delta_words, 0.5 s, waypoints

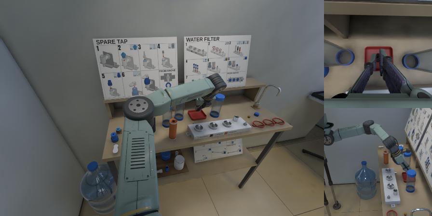R 219 442 650, -6 85 52, 98 -4 18, 7. Base. Camera 517, 0 57 82, 100 0 0

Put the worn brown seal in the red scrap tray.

R right 4 down 33 away 3 tipaway 0 close 7 B500500500
